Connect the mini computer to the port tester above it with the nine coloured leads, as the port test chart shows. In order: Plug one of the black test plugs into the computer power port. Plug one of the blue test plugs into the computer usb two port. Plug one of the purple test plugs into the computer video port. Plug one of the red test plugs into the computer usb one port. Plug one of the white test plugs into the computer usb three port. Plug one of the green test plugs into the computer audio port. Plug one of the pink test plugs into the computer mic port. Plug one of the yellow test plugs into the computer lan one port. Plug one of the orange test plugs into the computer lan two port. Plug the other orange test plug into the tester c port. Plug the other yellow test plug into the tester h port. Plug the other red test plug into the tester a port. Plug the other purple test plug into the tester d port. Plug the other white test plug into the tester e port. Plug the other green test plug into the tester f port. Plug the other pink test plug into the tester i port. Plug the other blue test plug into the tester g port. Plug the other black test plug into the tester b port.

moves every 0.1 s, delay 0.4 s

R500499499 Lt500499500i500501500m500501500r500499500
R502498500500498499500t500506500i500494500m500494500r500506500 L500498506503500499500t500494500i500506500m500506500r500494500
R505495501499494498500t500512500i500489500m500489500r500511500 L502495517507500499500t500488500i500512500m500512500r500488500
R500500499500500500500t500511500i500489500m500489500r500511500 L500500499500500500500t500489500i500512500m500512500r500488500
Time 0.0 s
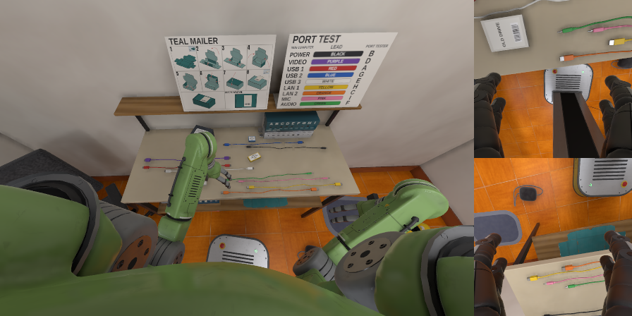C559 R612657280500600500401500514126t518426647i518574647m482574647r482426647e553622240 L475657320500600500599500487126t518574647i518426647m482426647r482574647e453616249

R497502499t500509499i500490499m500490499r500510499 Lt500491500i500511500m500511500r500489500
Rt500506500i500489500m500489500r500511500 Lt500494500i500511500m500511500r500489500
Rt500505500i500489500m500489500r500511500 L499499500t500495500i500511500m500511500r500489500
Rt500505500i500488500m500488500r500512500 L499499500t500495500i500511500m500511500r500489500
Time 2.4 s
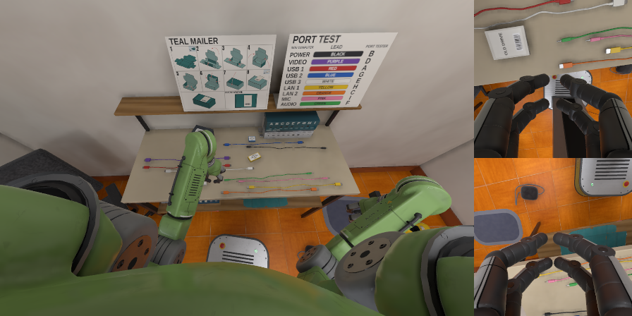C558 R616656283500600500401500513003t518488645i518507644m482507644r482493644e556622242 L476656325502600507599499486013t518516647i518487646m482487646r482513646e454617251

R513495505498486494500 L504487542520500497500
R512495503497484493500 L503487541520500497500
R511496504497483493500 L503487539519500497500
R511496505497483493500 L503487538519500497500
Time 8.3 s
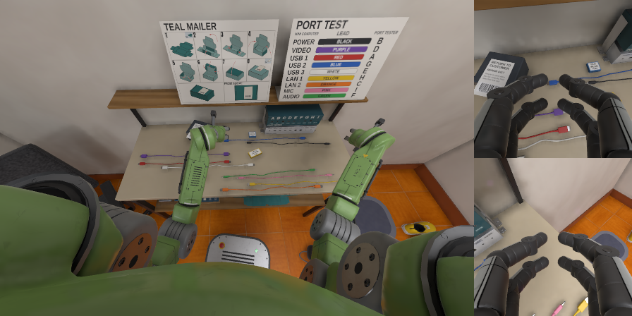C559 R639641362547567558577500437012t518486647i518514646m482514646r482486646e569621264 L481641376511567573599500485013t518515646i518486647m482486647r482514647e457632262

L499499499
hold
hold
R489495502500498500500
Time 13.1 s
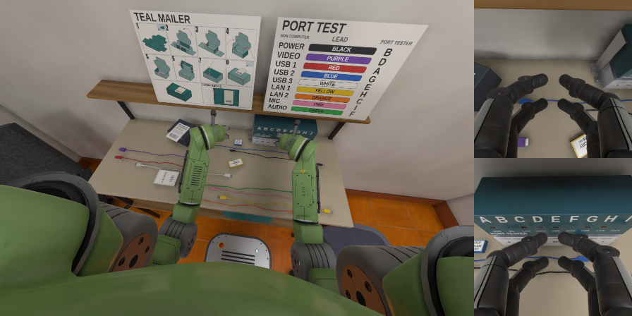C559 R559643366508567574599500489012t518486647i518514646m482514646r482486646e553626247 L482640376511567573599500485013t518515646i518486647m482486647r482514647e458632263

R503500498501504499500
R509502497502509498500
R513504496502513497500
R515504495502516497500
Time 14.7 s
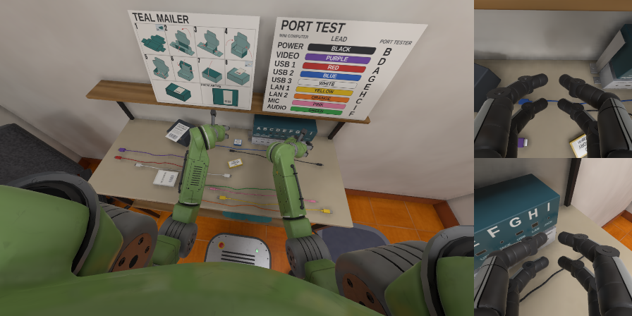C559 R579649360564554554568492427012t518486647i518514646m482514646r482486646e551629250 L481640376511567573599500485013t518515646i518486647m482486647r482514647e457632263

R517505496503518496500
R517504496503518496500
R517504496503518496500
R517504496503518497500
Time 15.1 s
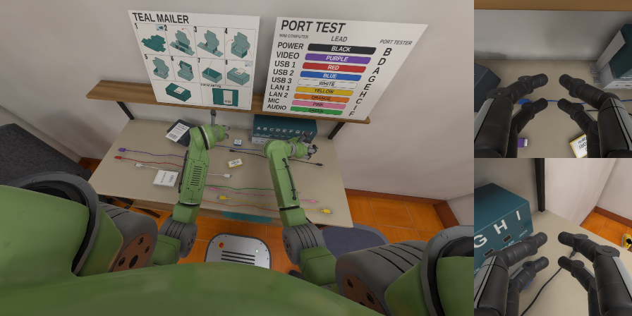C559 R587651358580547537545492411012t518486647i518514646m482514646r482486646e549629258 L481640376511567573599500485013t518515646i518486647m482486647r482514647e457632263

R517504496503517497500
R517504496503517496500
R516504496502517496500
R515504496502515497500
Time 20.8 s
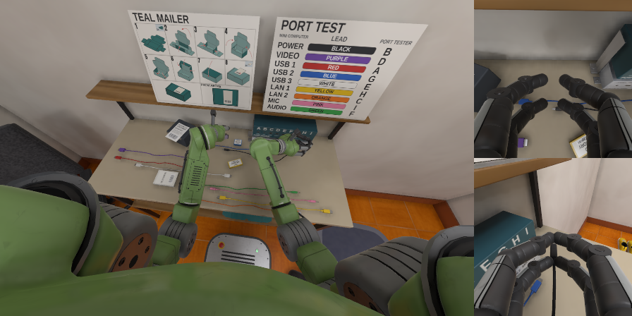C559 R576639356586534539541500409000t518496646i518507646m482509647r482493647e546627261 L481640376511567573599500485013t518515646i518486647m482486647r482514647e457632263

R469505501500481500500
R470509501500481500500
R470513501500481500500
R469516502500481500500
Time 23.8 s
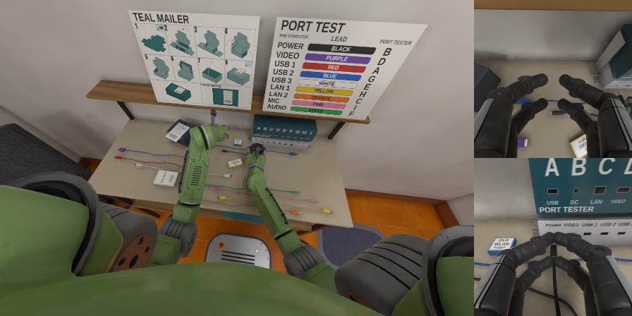C559 R528669372512534593599500487000t518496646i518507646m482509647r482493647e550636244 L482640376511567573599500485013t518515646i518486647m482486647r482514647e457632263

R501499506
R501499508
R502498509
R502498511
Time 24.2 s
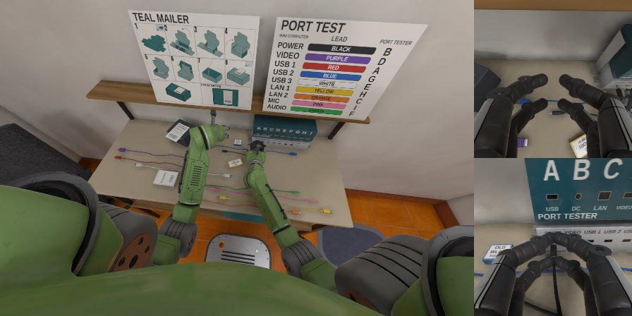C559 R528669376512533594599500487000t518496646i518507646m482509647r482493647e549636246 L482640376511567573599500485013t518515646i518486647m482486647r482514647e457632263

hold
hold
R501499503
R501499500
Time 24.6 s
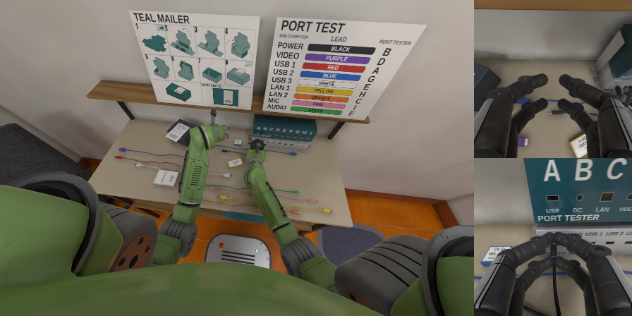C558 R529669378512534593599500487000t518496646i518507646m482509646r482493646e549636249 L482640376511567573599500485013t518515646i518486647m482486647r482514647e457632264

hold
R500499500
hold
hold
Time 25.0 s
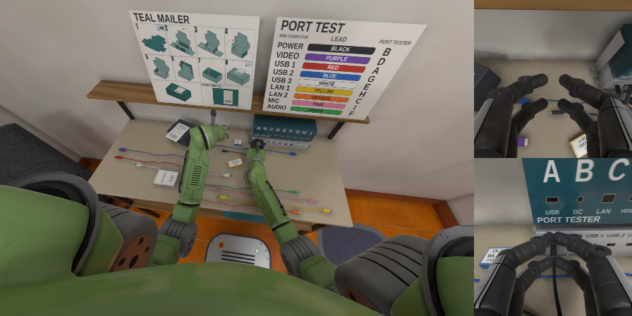C558 R529669379512534593599500487000t518496646i518507646m482508646r482493646e549636250 L482640376511567573599500485013t518515646i518486647m482486647r482514647e457632263

Rt500508496i500488494m500486494r500514494
Rt500501498i500495497m500494497r500505497
Rt500492500i500504500m500503500r500496500
Rt500490500i500507500m500506500r500493500
Rt500492501i500507501m500506500r500493500
hold
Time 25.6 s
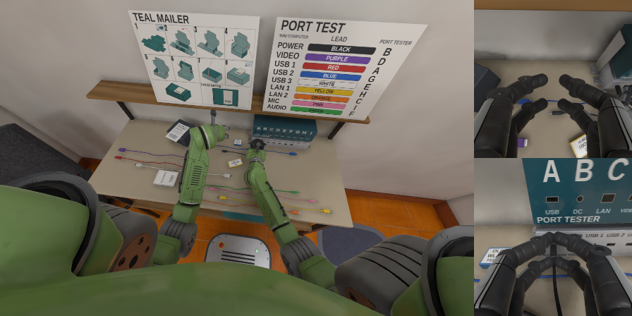C559 R529669378512533593599500487000t518496646i518507646m482509646r482493646e549636249 L482640376511567573599500485013t518515646i518486647m482486647r482514647e457632263

Rm500502500
Rr500500501
Rm500499500
hold
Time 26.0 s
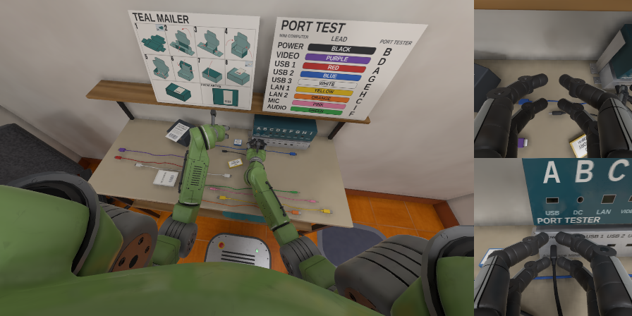C559 R529669378512533594599500487010t518487646i518512646m482513646r482487646e549636249 L482640376511567573599500485013t518515646i518486647m482486647r482514647e457632263

R500497496 L494500502500498500500
R499492492 L483500507500496500500
R498485485 L470500511500493500500
R498476478 L459501514500490500500
R499473477500502500500 L452501515500489500500
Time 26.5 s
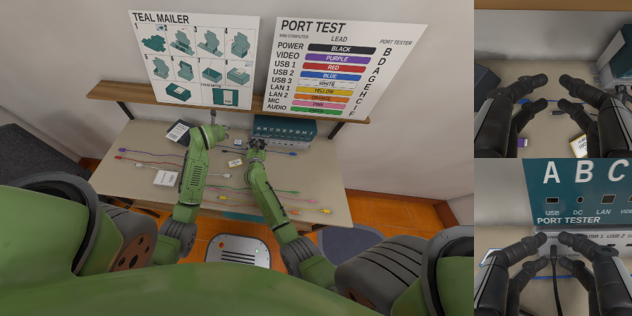C559 R529669378512533594599500487012t518486647i518514647m482515646r482485647e549636249 L482640376511567573599500485013t518515646i518486647m482486647r482514647e457632263

R503478482500504500500 L450500514501488500500
R509486489500507500500 L449500513501488501500
R516493496500511500500 L448501510500488501500
R522498499500515500500 L448501508500488501500
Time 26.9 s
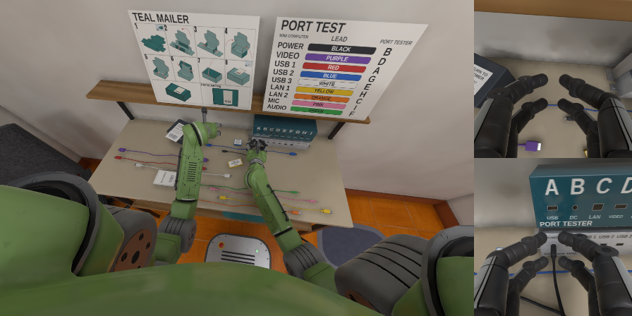C559 R528663372512533594599500487012t518486647i518514647m482514646r482486647e551635243 L469641381504567574600500495013t518515646i518486647m482486647r482514647e456632265

R526499500500517500500 L448501505500488501500
R528499500500519500500 L448501502500489500500
R529499499500520500500 L447500500501489500500
R529499499500520500500 L447500497501488501500
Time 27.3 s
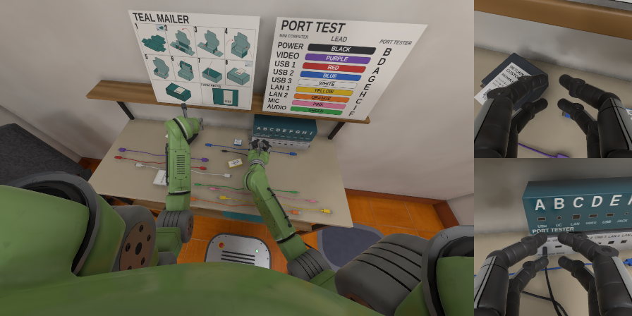C559 R532656367522534592597500477013t518486647i518514647m482514646r482486647e552634240 L446641387491567574599500512013t518515646i518486647m482486647r482514647e454631271

R529499500500520500500 L448501495500488501500
R530499501500520500500 L451501493500489500500
R530499501500519500500 L454500492500490500500
R530499501500519500500 L462499492500492501500
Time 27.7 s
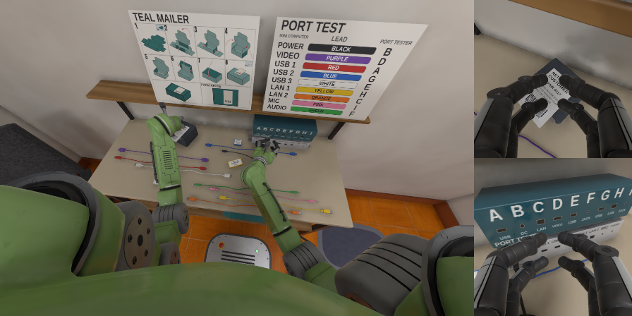C559 R545656367545534583588500452013t518486647i518514647m482514646r482486647e550634245 L422642389479567571596500528013t518515646i518486647m482486647r482514647e450630275

R530499500500520500500 L472500493500494501500
R529499500499519500500 L483499495500496501500
R527499501499517500500
R523499500500515500500 L500499499
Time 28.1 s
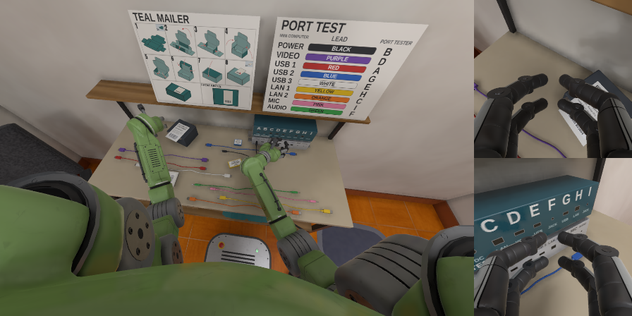C559 R558656367567534566571500429013t518486647i518514647m482514646r482486647e546633254 L400643386468567567590499544013t518515646i518486647m482486647r482514647e445629277

R517499500500511501500
R511499499500507501500
R505499499500503500500
hold
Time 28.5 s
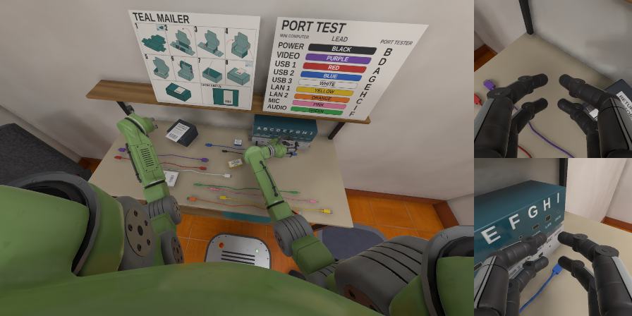C559 R571656367582534545548500412013t518486647i518514647m482514646r482486647e544630265 L391643384464567565587500549013t518515646i518486647m482486647r482514647e443629278

R500499499
hold
hold
hold
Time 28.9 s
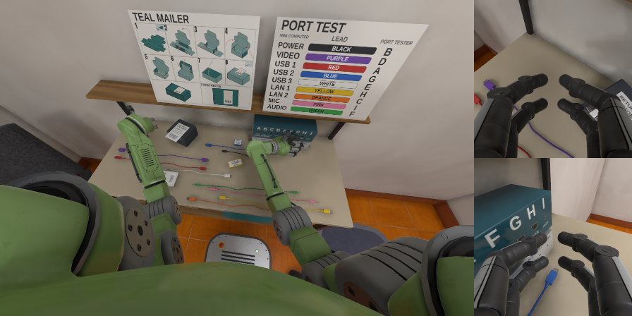C559 R576656366587535536538500407013t518486647i518514647m482514646r482486647e543629270 L391643384463567565587500549013t518515646i518486647m482486647r482514647e443629278

R501500499 L502498499
hold
L502499499
hold
R501500499
R501501499t500498500i500503500m500503500r500497499
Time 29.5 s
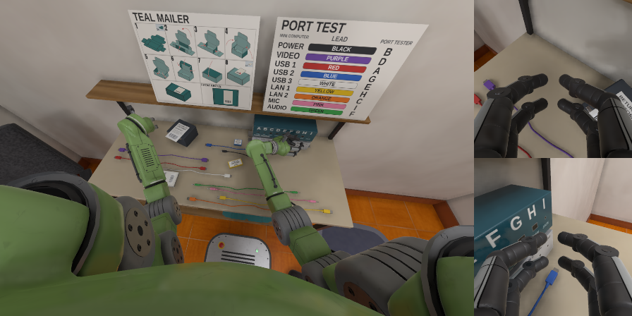C559 R576656366587535536538500408013t518486647i518514647m482514646r482486647e543628270 L392643384463567565587500549013t518515646i518486647m482486647r482514647e443629278

R500509500t500494500i500506500m500506500r500494499
R500518502i500506500m500506500r500494500
R499526504
R498530505
R498528504
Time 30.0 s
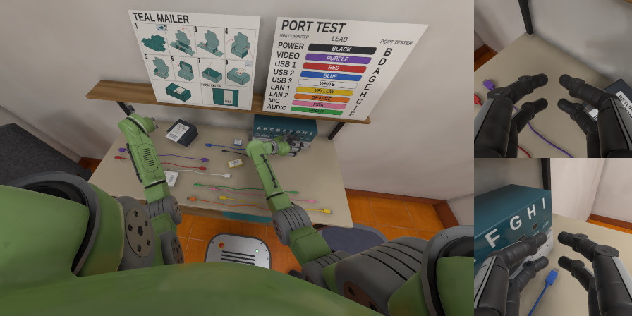C559 R576656366587534536538500408013t518485647i518515647m482515646r482485647e543629270 L392643385463567565587500549013t518515646i518486647m482486647r482514647e443629278

R499523502
R500517500
R501513499
R501508499
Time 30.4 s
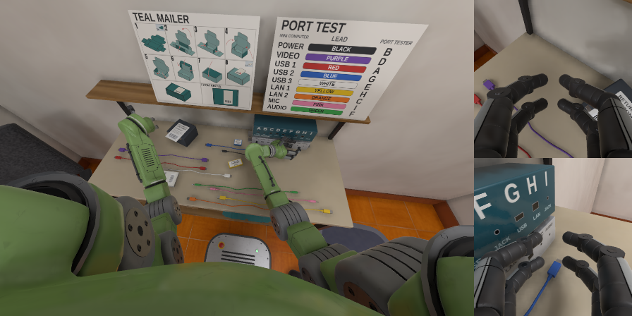C559 R575667368587534535538500407025t518480647i518520647m482520646r482480647e542629274 L392643385463567565587500549013t518515646i518486647m482486647r482514647e443629278

R501505499
hold
hold
R500501500t500503500i500497500m500497500r500503500
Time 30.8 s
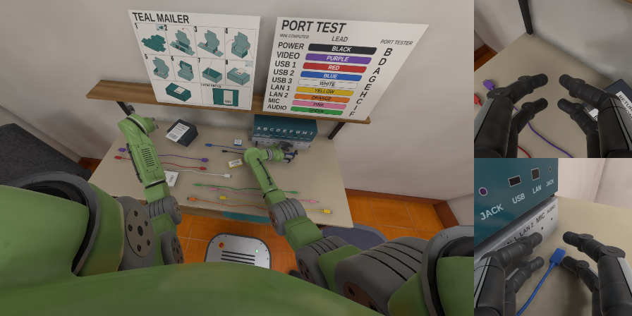C559 R575675369587534536538500407025t518480647i518520647m482520646r482480647e541630276 L392643384463567565587500549013t518515646i518486647m482486647r482514647e444629278

R500501501t500506500i500495500m500495500r500505500
R500501501i500495500r500505500
R500501500500500500500t500506500i500495500m500495500r500506500 L501499499
Rt500505500i500495500m500494500r500506500
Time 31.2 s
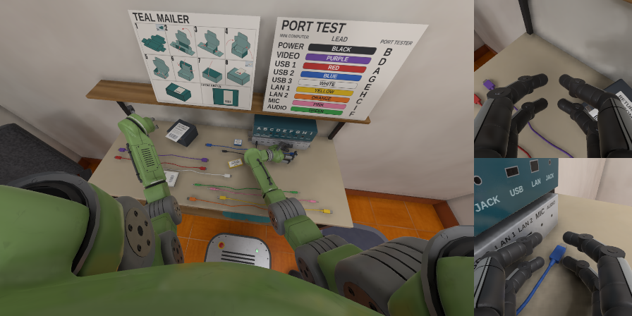C559 R575677369587534536538500407025t518480647i518520647m482521646r482480647e541630277 L392643385463567565587500549013t518515646i518486647m482486647r482514647e444629278

Rt500505500i500495500r500506500
Rt500505500i500495500m500494500r500507499
Rt500505500i500495500m500494500r500508499
Rt500505500i500495500m500494500r500508499
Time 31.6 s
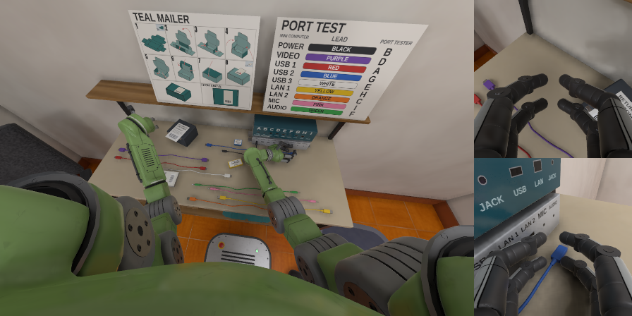C559 R575677370587534536538500407015t518485647i518516647m482518647r482483647e541629278 L392643385463567565587500549013t518515646i518486647m482486647r482514647e444629278

Rt500506500i500495500m500499499r500507499
Rt500506500i500494500r500504499
Ri500493499m500500499r500501499
Ri500492499
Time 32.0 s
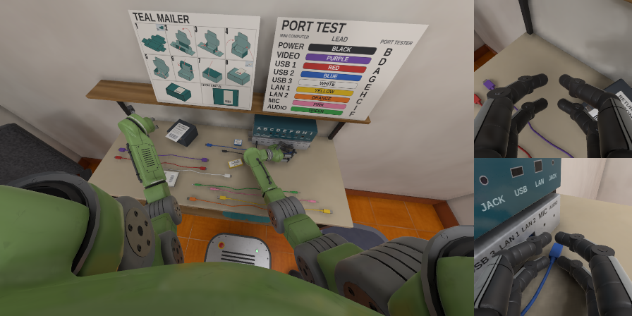C559 R575677370587534536538500408001t518492647i518510647m482512647r482488648e541629278 L392643384463567565587500549013t518515646i518486647m482486647r482514647e444629278

Rt500511495i500485493m500487495r500513495
Rt500521487i500471482m500473486r500528485
Rt500531479i500459469m500460474r500540472
Rt500532477i500456465m500457469r500543467
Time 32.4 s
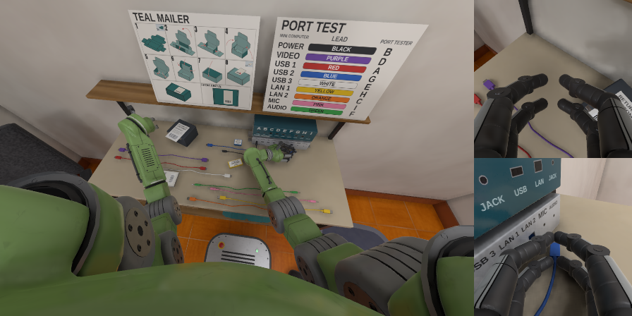C559 R575677370587534536538500408000t518496648i518508649m482512647r482493647e541629278 L392643384463567565587500549013t518515646i518486647m482486647r482514647e444629278

Rm500456469
hold
hold
hold
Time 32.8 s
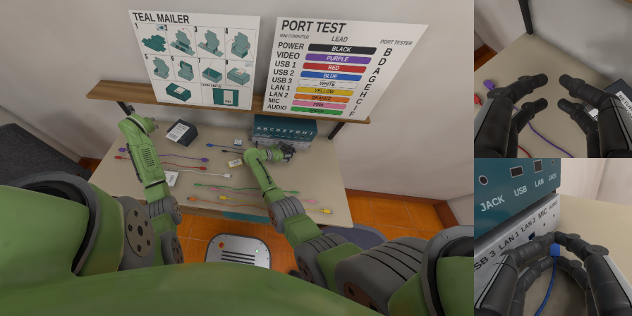C559 R575677370587534536538500408000t518498647i518507648m482511647r482493647e541629278 L392643384463567565587500549013t518515646i518486647m482486647r482514647e444629278

hold
R502499499
R502488498
R501477499m500457468
R500473499
R500477499
R501487499
R501495499
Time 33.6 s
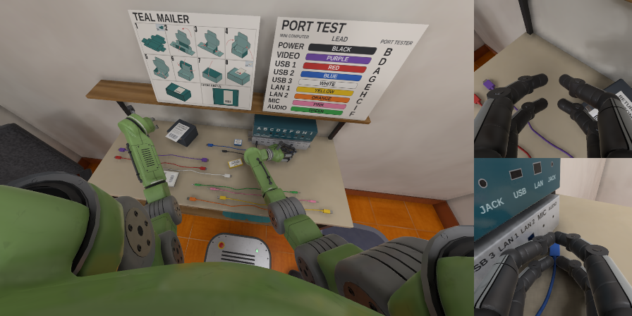C559 R575675370587534536538500408000t518498647i518507648m482511647r482493647e541629277 L392643384463567565587500549013t518515646i518486647m482486647r482514647e444629278

hold
hold
hold
hold
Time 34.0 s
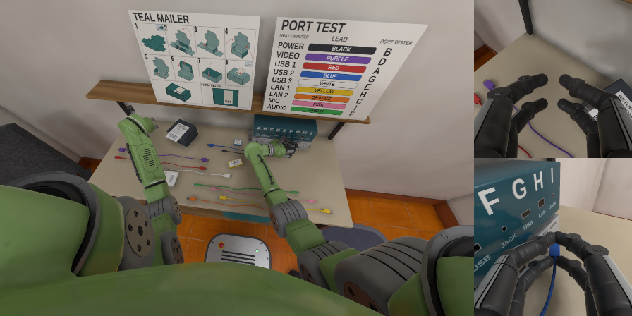C559 R575666370587535536538500408000t518498647i518507648m482511647r482493647e542629275 L392643384463567565587500549013t518515646i518486647m482486647r482514647e444629278

hold
R501500499
hold
hold
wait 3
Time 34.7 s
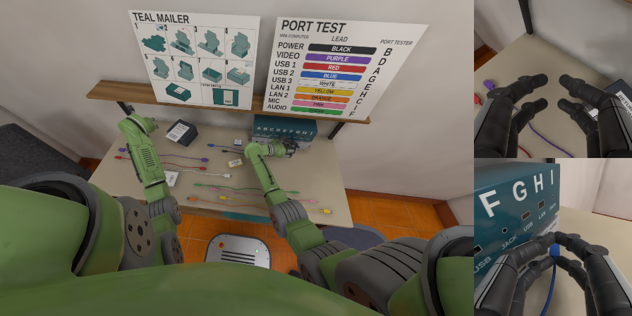C559 R575666370587534536538500407000t518498647i518507648m482511647r482493647e542629275 L392643384463567565587500549013t518515646i518486647m482486647r482514647e444629278

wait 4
R497491497500496500500
R494482495500491500500
R491475492501488500500
R490471491501485500500
R489473491500483499500
R488477491500483499500
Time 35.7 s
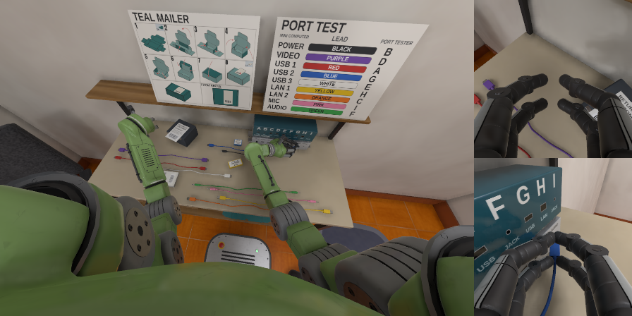C559 R574663369585534539542500409000t518498647i518507648m482511647r482493647e542629273 L392643384463567565587500549013t518515646i518486647m482486647r482514647e444629278

R488482492500483500500
R488487492501483500500
R489492491501483499500
R489497491500483499500
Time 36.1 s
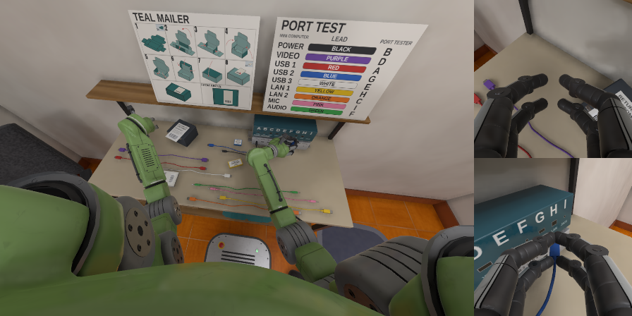C559 R568652367574534558562500422000t518498647i518507648m482511647r482493647e546631259 L392643385463567565587500549013t518515646i518486647m482486647r482514647e443629278

R488502492500483500500
R488506492501483500500
R489512492501482500500
R489516492500482500500
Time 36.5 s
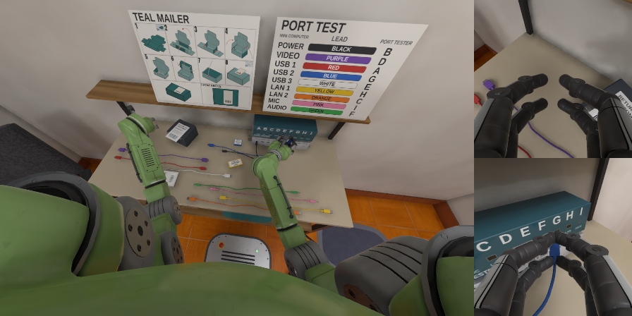C559 R563647364559534574578500438000t518498647i518507648m482511647r482493647e551632245 L392643385463567565587500549013t518515646i518486647m482486647r482514647e443629278

R489521492500484500500
R490525494500485500500
R493529498500487500500
R496530502501490500500
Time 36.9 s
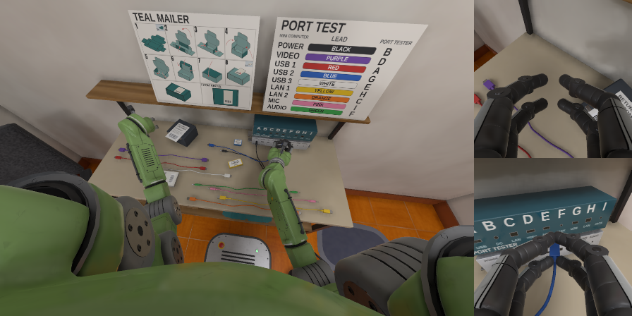C559 R556651361535534587593500463000t518498647i518507648m482511647r482493647e554632234 L392643385463567565587500549013t518515646i518486647m482486647r482514647e443629278

R498526505
R500519506500498501500
R501511504
hold
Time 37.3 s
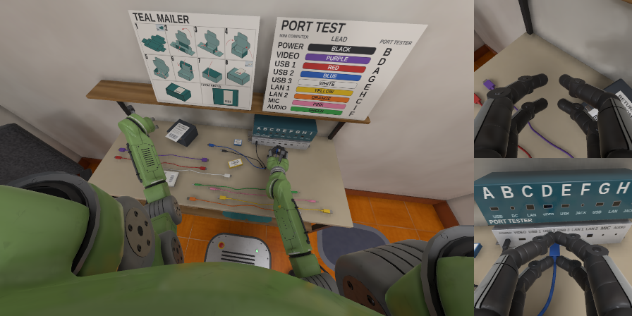C559 R551662360516534593599499483000t518498647i518507648m482511647r482493647e555632227 L392643385463567565587500549013t518515646i518486647m482486647r482514647e443629278

hold
hold
hold
hold
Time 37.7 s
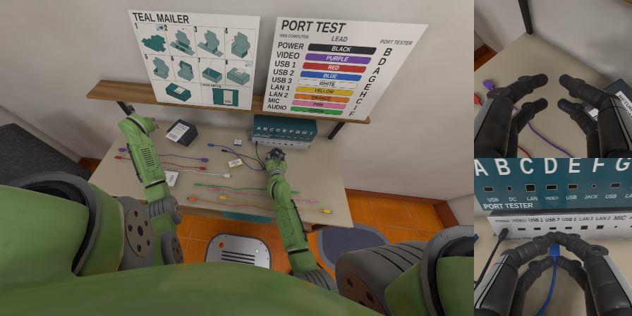C559 R551669363513534593599500486000t518498647i518507648m482511647r482493647e554634229 L392643385463567565587501549013t518515646i518486647m482486647r482514647e443629278

hold
R500499499
hold
hold
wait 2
